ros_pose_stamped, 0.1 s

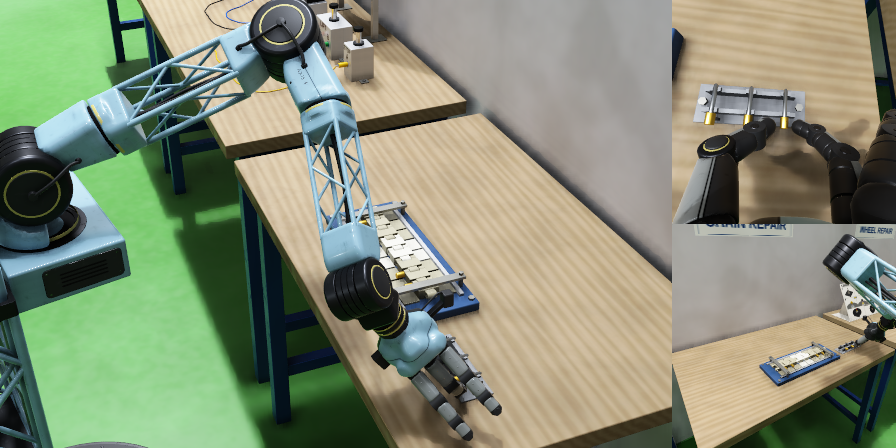R 568 -535 32, 56 -15 -82, -19 -98 5, 20, tips 0 -23 176, 30 125 157, 0 21 178, -30 125 157. Base. Camera -204 -1475 1138, 43 72 -55, 85 -52 -2
pose: {position: {x: 0.5682, y: -0.5351, z: 0.0325}, orientation: {x: 0.949, y: -0.082, z: 0.300, w: 0.051}}
gripper: {position: 0.0205}
thumb: {thumb_x: 0.0000, thumb_y: -0.0231, thumb_z: 0.1755}
index: {index_x: 0.0303, index_y: 0.1249, index_z: 0.1568}
middle: {middle_x: 0.0000, middle_y: 0.0207, middle_z: 0.1781}
ring: {ring_x: -0.0303, ring_y: 0.1245, ring_z: 0.1570}
base: {forward: 0.0000, left: 0.0000, turn_left: 0.000}

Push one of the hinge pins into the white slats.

pose: {position: {x: 0.5681, y: -0.5352, z: 0.0326}, orientation: {x: 0.949, y: -0.082, z: 0.300, w: 0.051}}
gripper: {position: 0.0119}
thumb: {thumb_x: 0.0000, thumb_y: -0.0191, thumb_z: 0.1755}
index: {index_x: 0.0303, index_y: 0.1249, index_z: 0.1567}
middle: {middle_x: 0.0000, middle_y: 0.0159, middle_z: 0.1780}
ring: {ring_x: -0.0303, ring_y: 0.1244, ring_z: 0.1571}
base: {forward: -0.0002, left: 0.0000, turn_left: 0.000}
